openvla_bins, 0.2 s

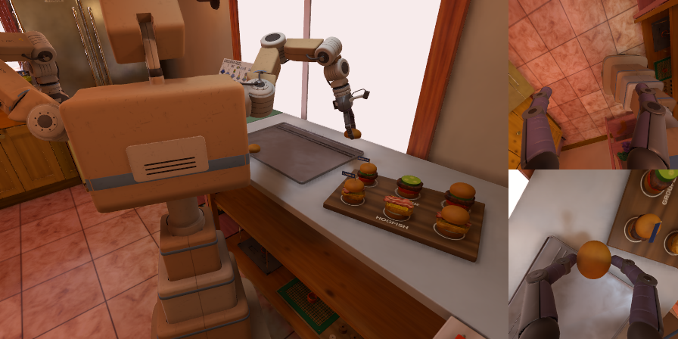R 368 -140 1079, 36 87 34, -38 47 -80, 50, tips 0 -33 146, 0 34 147. L -686 -136 1062, 5 87 48, 97 -17 20, 126, tips 0 75 146, 0 -74 147. Base. Camera 572, -5 -87 -49

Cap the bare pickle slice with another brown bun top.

149 138 97 128 127 127 72 128 128 128 128 128 128 128 128 128 128 128 128 255 128 128 128 128 128 128 128 128 128
